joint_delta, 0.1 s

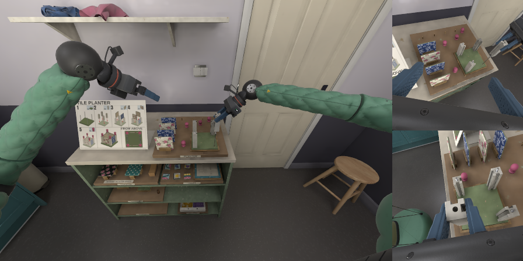R joints 90 67 -91 114 -62 53 -43, 718 -239 241, 12 70 -71, 98 -17 0, 26. L joints 64 39 -38 130 -112 88 30, 676 75 411, 53 -53 -66, -69 -72 2, 110. Torso joints 700. Base. Camera 148 -19 622, 78 -15 -61, -19 -98 0

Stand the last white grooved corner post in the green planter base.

R496499499499498497499474 B500500500
